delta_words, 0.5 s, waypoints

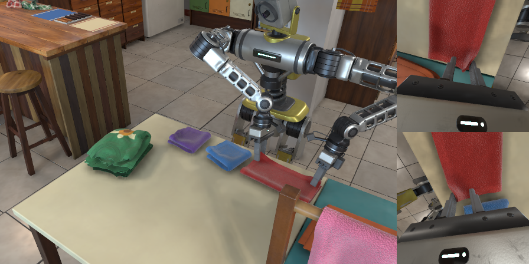R 234 789 1005, -2 97 -25, -61 -21 -76, 31. L 407 788 867, -32 93 -17, 59 34 73, 31. Base. Camera 1659, 0 56 83, 100 -1 0

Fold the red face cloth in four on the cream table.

R right 7 up 1 away 7 tipaway 1 open 9 L right 7 away 8 tipaway 1 tipright 1 open 9 B500500500
